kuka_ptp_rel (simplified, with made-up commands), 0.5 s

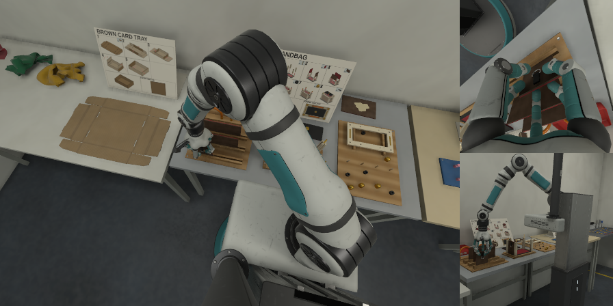R joints -56 46 107 -1 27 55, 340 415 104, 0 0 -100, 100 3 0, 44, tips 0 -30 147, 29 -9 147, 17 24 147, -17 24 147, -29 -9 146. Torso joints 874. Base. Camera -2 204 937, 38 9 -92, 24 -97 0

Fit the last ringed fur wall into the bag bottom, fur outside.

PTP_REL {A1 0.00, A2 0.06, A3 -0.06, A4 0.00, A5 0.01, A6 0.00}
GRIP(31.8)
SET_thumb({thumb_x 0.0, thumb_y 6.6, thumb_z 0.0})
SET_index({index_x -6.5, index_y 2.5, index_z 0.1})
SET_middle({middle_x -4.4, middle_y -5.2, middle_z 0.0})
SET_ring({ring_x 3.5, ring_y -6.0, ring_z 0.0})
SET_little({little_x 5.7, little_y 1.4, little_z 0.1})
